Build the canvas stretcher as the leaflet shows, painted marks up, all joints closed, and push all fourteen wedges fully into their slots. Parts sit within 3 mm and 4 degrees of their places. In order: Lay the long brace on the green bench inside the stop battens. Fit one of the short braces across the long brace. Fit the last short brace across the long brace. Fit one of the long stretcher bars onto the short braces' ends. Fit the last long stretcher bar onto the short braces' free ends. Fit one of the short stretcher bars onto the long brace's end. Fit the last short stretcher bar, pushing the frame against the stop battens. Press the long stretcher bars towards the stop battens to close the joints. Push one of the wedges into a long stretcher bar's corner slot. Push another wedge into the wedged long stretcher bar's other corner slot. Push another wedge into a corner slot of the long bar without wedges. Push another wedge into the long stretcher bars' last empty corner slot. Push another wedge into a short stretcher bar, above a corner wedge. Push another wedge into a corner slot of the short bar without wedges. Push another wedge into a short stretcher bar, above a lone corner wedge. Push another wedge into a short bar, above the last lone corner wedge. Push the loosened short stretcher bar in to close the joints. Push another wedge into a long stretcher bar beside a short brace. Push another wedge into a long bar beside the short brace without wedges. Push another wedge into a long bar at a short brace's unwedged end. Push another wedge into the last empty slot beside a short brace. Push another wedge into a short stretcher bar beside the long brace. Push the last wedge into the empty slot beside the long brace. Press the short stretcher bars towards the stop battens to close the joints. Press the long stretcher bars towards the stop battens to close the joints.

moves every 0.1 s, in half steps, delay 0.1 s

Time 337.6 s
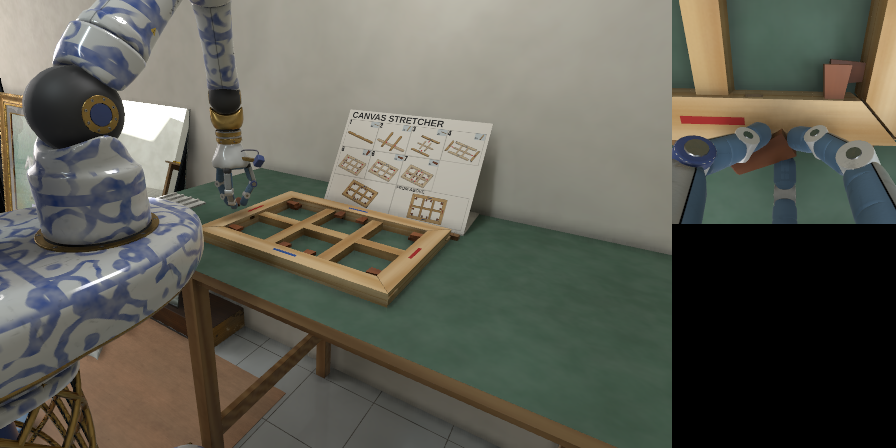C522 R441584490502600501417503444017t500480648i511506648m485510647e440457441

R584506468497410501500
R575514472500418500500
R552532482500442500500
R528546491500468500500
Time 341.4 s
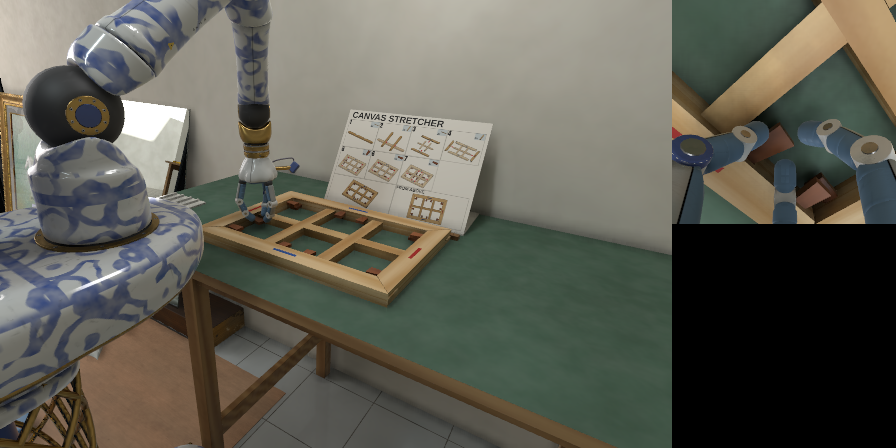C522 R456590485501600501476502403028t500478648i519510648m481512647e458463435

R510506464498516503500t500501499
R499514478499514502500e495496501
R495520492498508499500
R496522500
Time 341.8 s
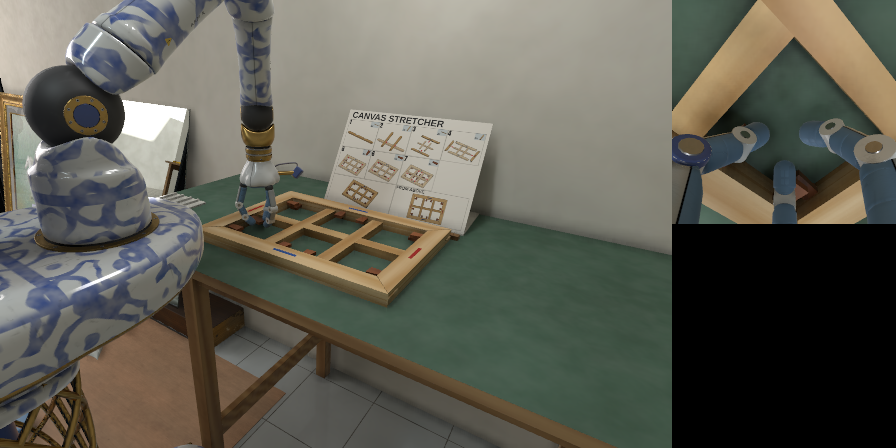C522 R457592480500600501468501405028t500479647i520511647m481512646e459462433

R496516507
R495506509500500500500
R494500510
R496500511
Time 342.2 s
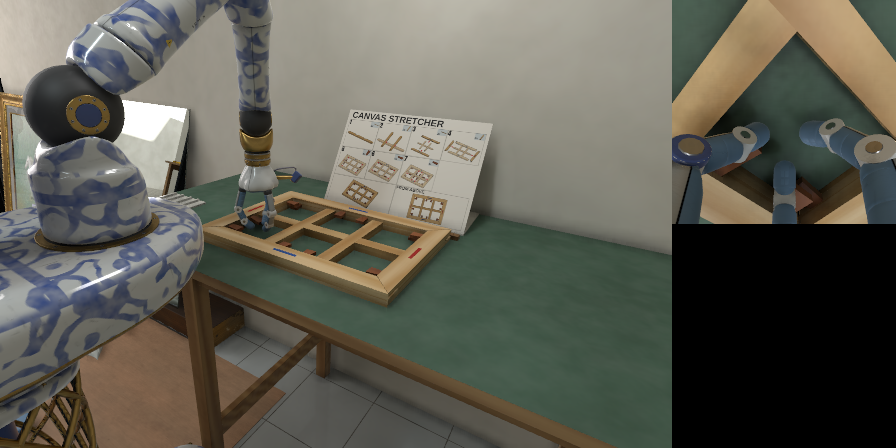C522 R456594481500600500467500406028t500479647i520511647m480512646e458463436

R497500512
R497500512
R497500510
R496500507
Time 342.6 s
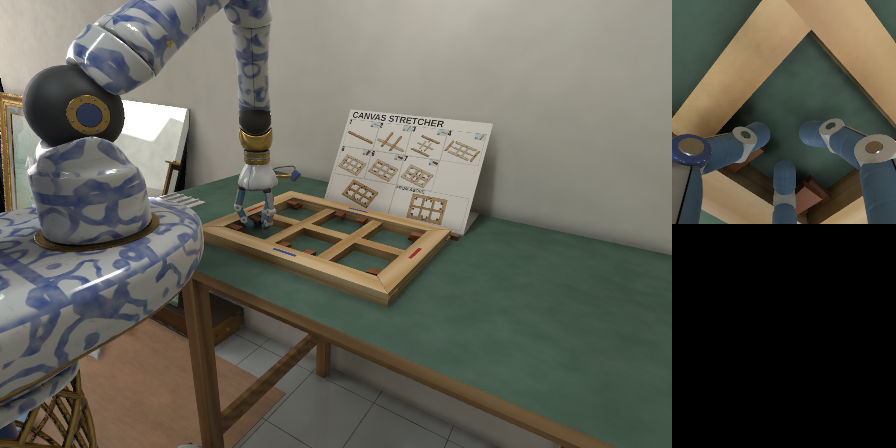C522 R455594482500600500467500406028t500479647i520511647m480512646e458464437

R494500506
R492500505
R494500506
hold
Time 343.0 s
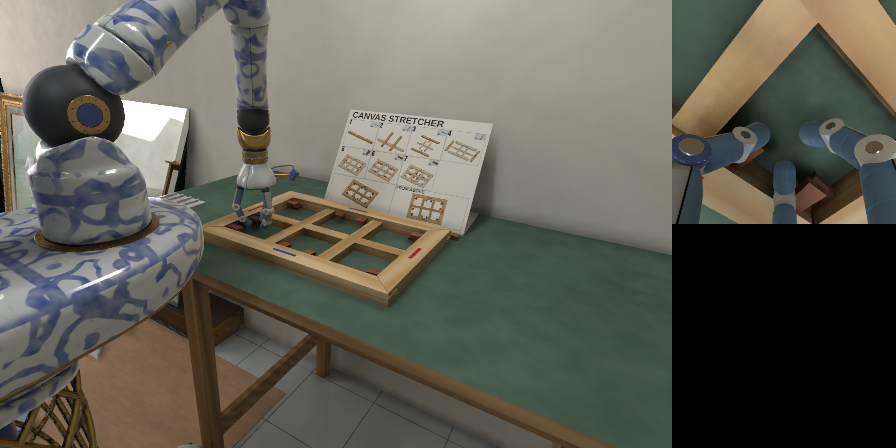C522 R454594483500600500467500406028t500479647i520511647m480512646e457464437

R500498500
R503492495
R503480483
R501472475
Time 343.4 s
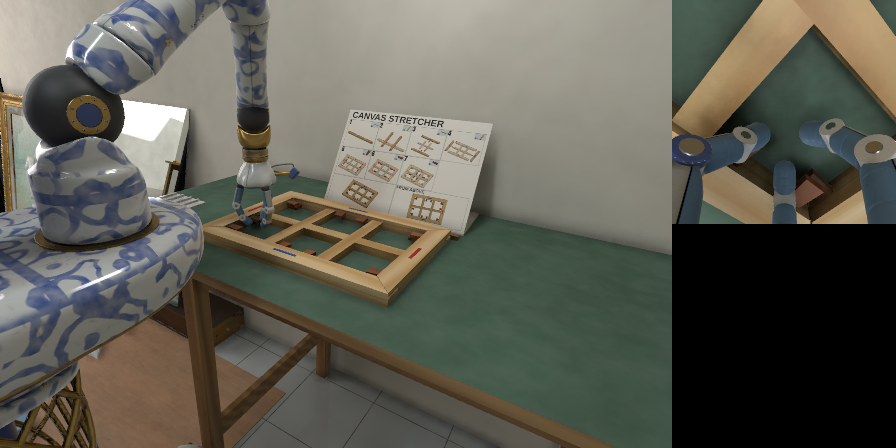C522 R455591481500600500467501406028t500479647i520511647m480512646e457462435

R499480483
hold
hold
hold
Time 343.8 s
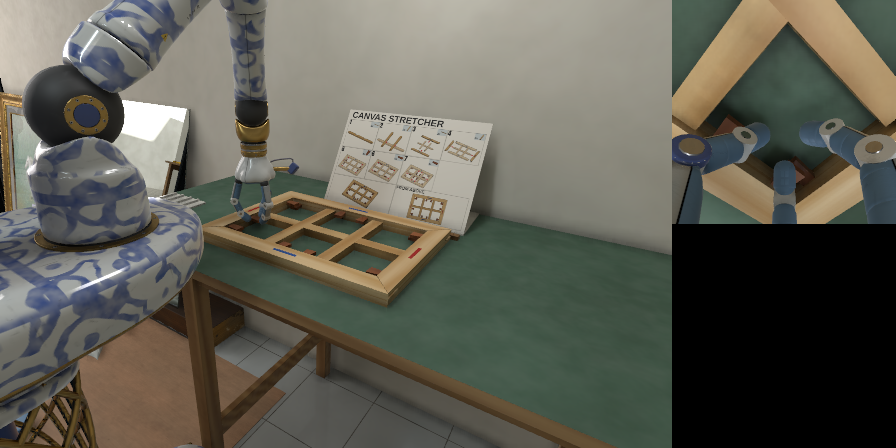C522 R455589479500600501467501406028t500479647i520511647m480512646e456459432

R474482513500528500500
R447466522500560500500
R426474531500582500500
R418492537500594500500
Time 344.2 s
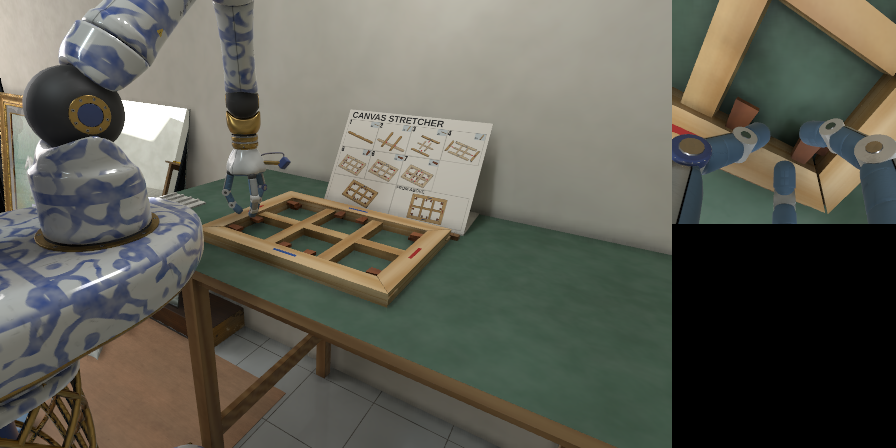C522 R445584482500600501434501425028t500479647i520511647m480512646e448456435

R414500540500600500500
R409502539501602498500
R410500538501600498500
R410500538503600499500
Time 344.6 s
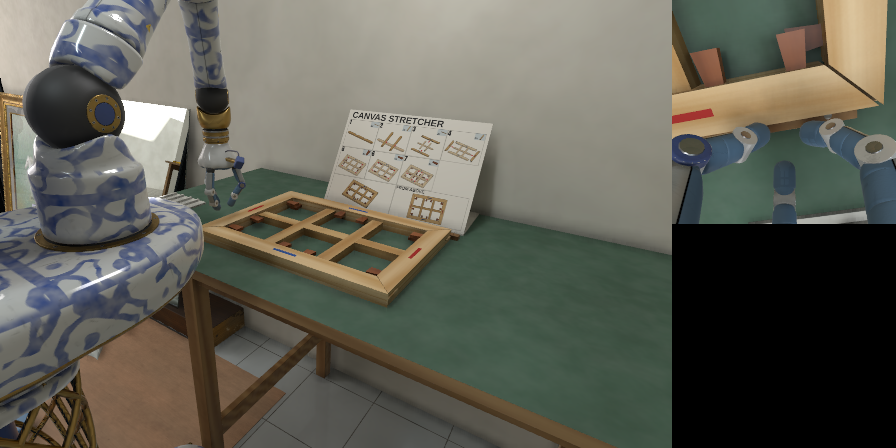C522 R426584490501600500400501490028t500479647i520511647m480512646e431455443

R412502539503600499500e414506524
R410502538501602498500
R410500538501602498500
R412500539503602499500
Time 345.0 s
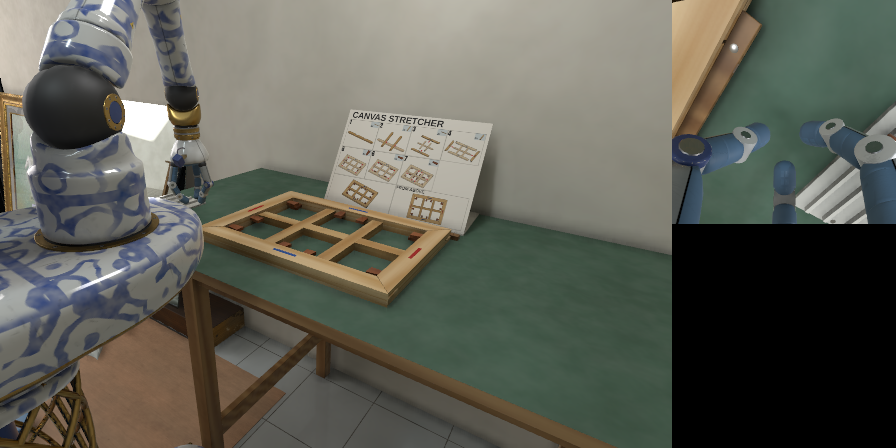C522 R407584497501600500421501561028t500479647i520511647m480512646e412458447

R412502539503600499500
R413502537500600500500
R417506534501594498500
R429510530501580498500
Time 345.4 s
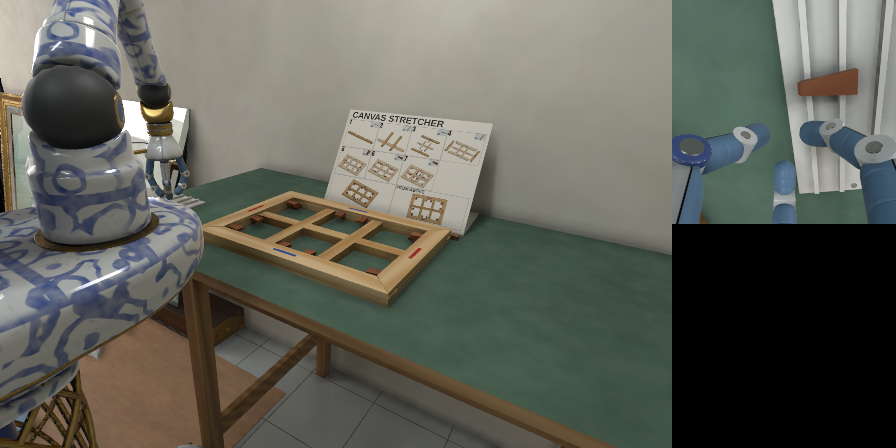C522 R388584505502600499482501598028t500479647i520511647m480512646e395463450

R456508520502550501500
R485504510502518501500
hold
hold
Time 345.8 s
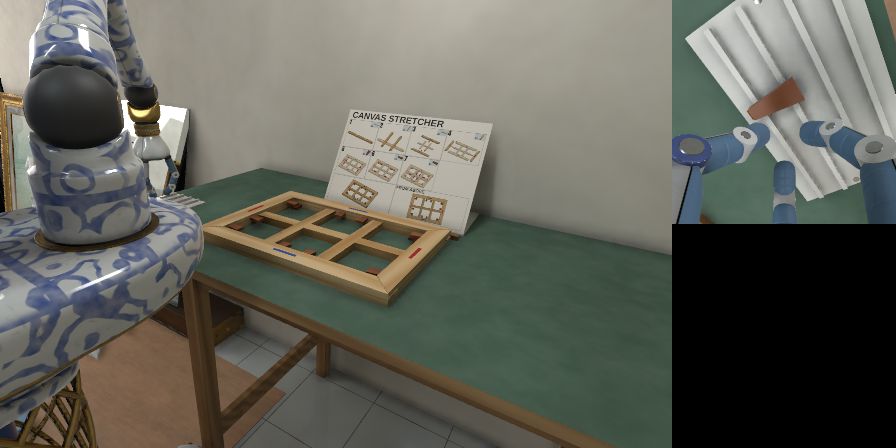C522 R383585507502600500505500600028t500479647i520511647m480512646e391466450

hold
hold
R501502503
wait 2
R501502503i502501500m492504500
hold
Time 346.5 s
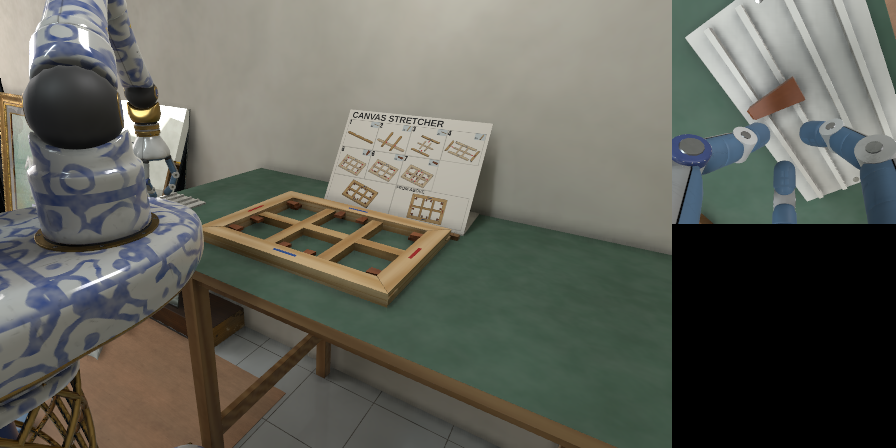C522 R383585507502600500504500600028t500479647i520511647m480512646e391466450

hold
R499502502
hold
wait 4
R486512496
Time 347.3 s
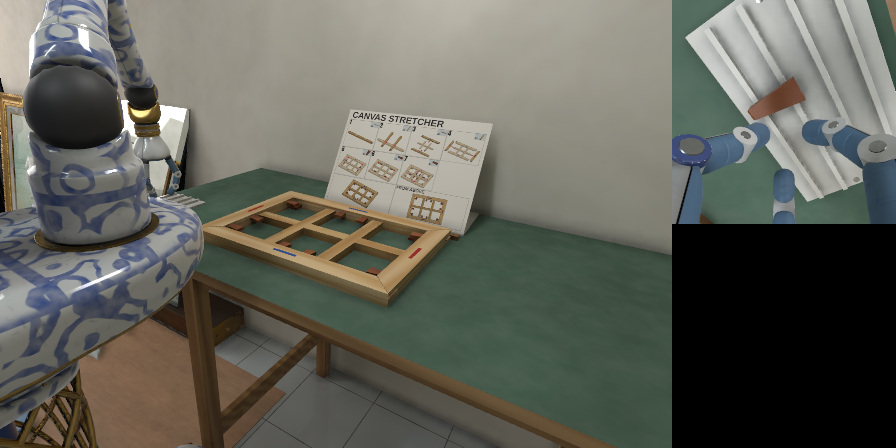C522 R383585507502600500504500600035t500479647i522512647m473516647e391466450

R472524488498500499500
R470532487
R477534491
R486528496
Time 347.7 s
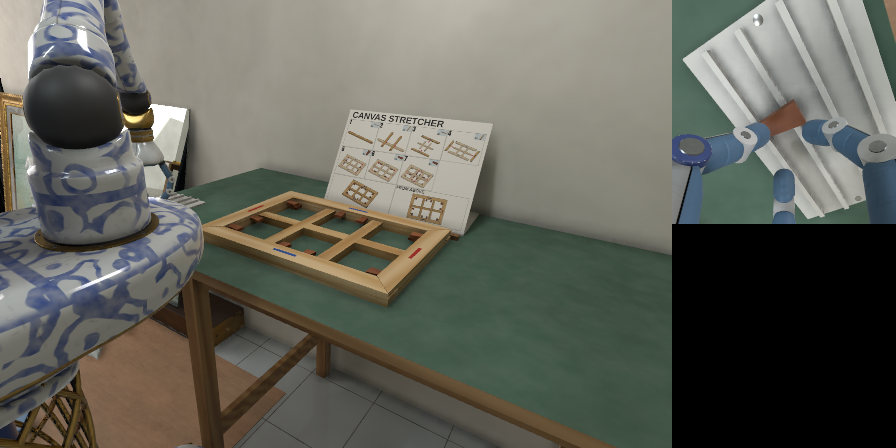C522 R378590504502600499504501600035t500479647i522512647m473516647e387469451

R495522501
R499516502
R501512503
R501508503
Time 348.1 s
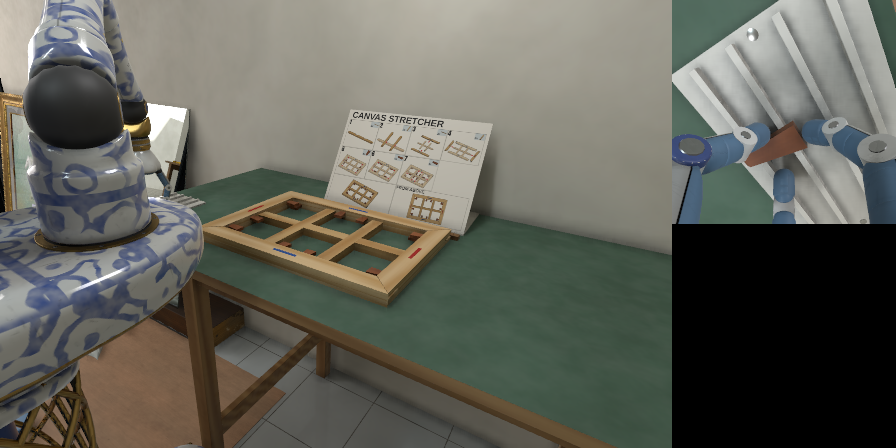C522 R377594504502600499504501600035t500479647i522512647m473516647e386470452

hold
hold
hold
Rt500504500i493496501m507496502
hold
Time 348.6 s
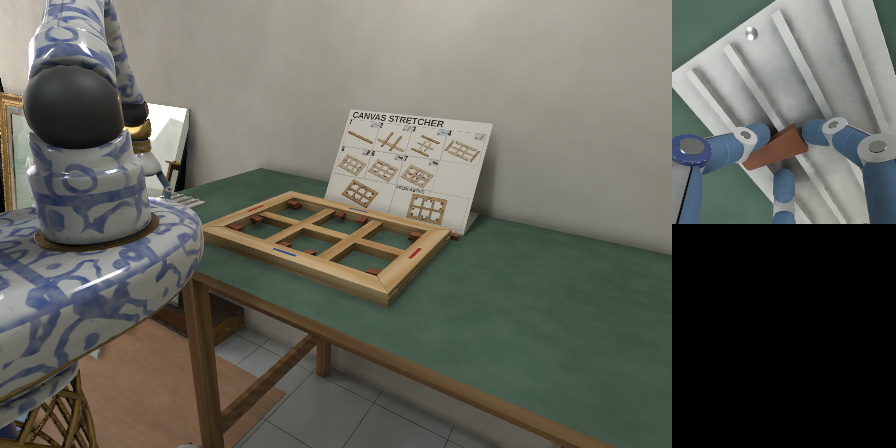C522 R377595504502600499504501600035t500479647i522512647m473516647e386471453

Rt500503500i492496501m509495501
Ri491495499m510494499
Rm508495498
Ri494497498m507496498
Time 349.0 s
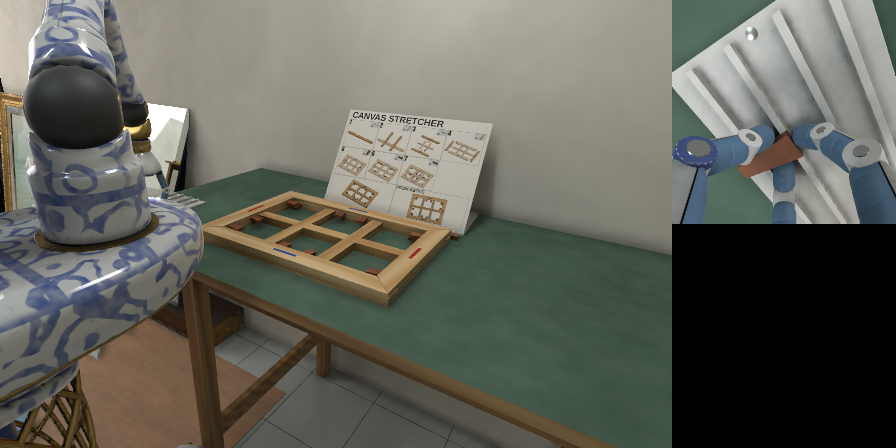C522 R377595504502600499504501600019t500482647i513507648m482510648e386471453

Ri491496496m510494496
Rt500502499i489494494m513493494
R499502502t500504498i487494492m514491492
Rt500507497i486494492m513491492
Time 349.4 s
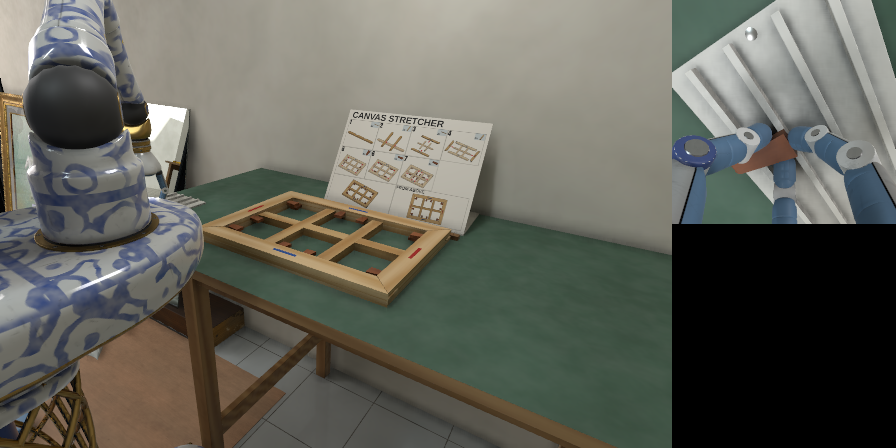C522 R377595504502600499504501600016t500479648i510505647m487509647e386471453

Rt500511495i486494491m512490492
hold
R501496503t500503499i499500500m499499500
R504470500t500502500i500500501
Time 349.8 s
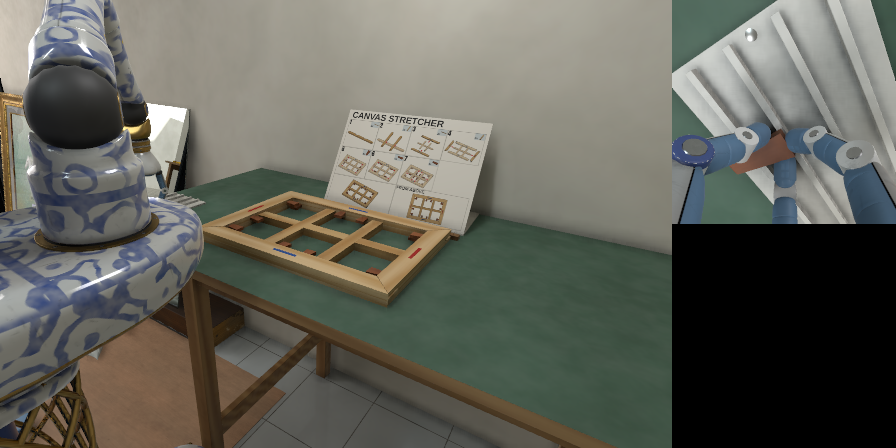C522 R377595504502600499504501600014t500480647i509505646m487508646e386471453

R513444498m501499500
R546448490499502502500t500502499i499499499m503498499e527456474
R582468483t500502499i498499499
R608486478497504501500
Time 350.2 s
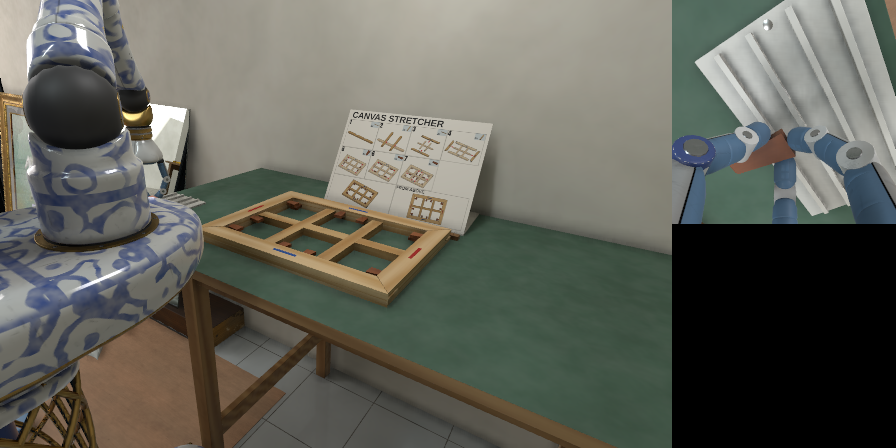C522 R384585502501600499505501600017t500479648i510506647m485510647e392462448

R621496472497506501500
R627502470
R625502469497504501500
R624502471497506501500
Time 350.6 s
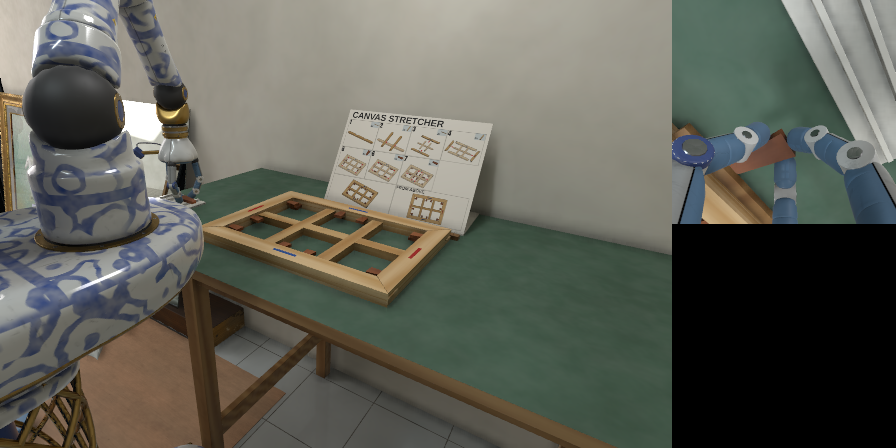C522 R407584497501600499508501600017t500479648i510506647m486510647e403458447

R626502472497506501500
R627502470497504501500
R627500470497504501500
R625500469498506499500
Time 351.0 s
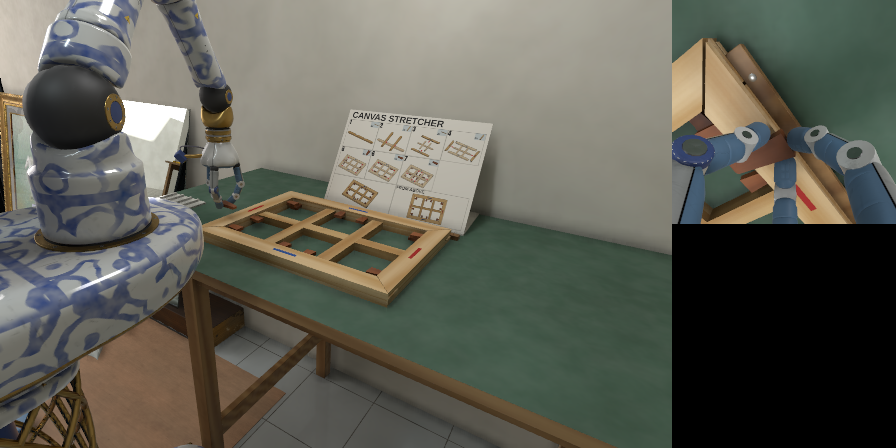C522 R438584489499600497512503599017t500479648i510506647m486510647e423456445

R627502470498506499500
R626502472499504502500
R627502470499504502500
R627500470498504499500e563518491
